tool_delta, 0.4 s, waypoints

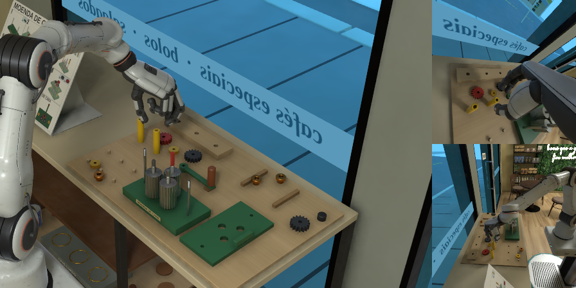R -119 1041 1628, 0 100 0, 100 0 1, 45, tips 21 33 177, 34 100 178, 9 100 178, -14 57 93, -30 55 85. Base. Camera 1176, 3 57 82, 100 -5 0

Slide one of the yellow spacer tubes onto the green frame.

R499500503500500500491t500505500i500496500m500495500r500500499l500500500 B500500500
